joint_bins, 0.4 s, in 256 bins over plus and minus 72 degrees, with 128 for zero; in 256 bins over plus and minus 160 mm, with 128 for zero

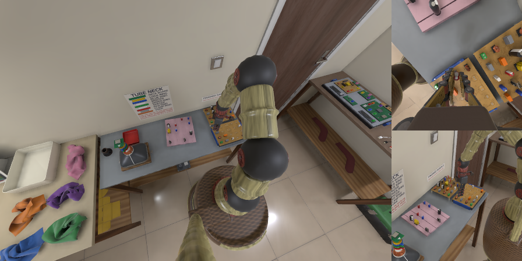R joints 12 18 42 97 2 24 -77, 511 -98 108, 0 1 -100, 89 -45 -1, 13. Torso joints 268. Camera 42 176 1001, 47 -11 -88, -22 -97 0

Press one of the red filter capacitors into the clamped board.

148 128 129 128 129 127 66 0 128
